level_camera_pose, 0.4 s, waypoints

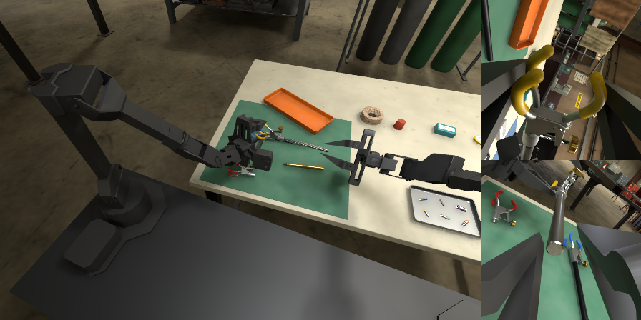R 238 500 442, -90 10 42, 22 -73 65, 25. L 69 504 525, 66 19 73, 3 -97 23, 46. Camera 639, 0 78 63, 100 0 0
R560625361410510542522427565025 L517626381566519573503403523046

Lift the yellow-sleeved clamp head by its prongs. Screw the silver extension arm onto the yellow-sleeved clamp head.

R560625361410510542487401497024 L517626381566519573503403523037
